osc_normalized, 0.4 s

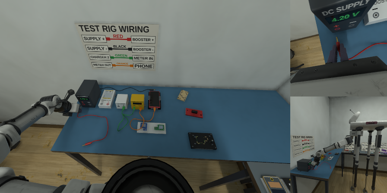R 676 445 44, 45 0 -89, 1 -100 0, 10. Base. Camera 249 4 666, 67 3 -74, 5 -100 0

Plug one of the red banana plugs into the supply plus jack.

[0.002, 0.003, 0.000, 0.000, 0.000, 0.000, 1.00, 0.000, 0.000, 0.000]
